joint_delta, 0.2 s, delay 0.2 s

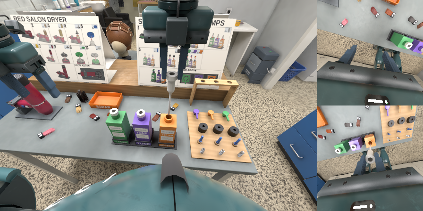R joints 124 15 -90 95 -57 96 -99, 364 -2 315, 1 -1 -100, 1 -100 1, 26. L joints 123 79 -95 120 -70 110 -133, 331 351 257, 1 0 -100, 6 -100 0, 76. Torso joints 345. Base. Head 5 46. Camera 109 7 466, 69 6 -72, 9 -100 0

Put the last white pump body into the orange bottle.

R460510451563454426519486 L501499501499501502500500 T499 B500500500
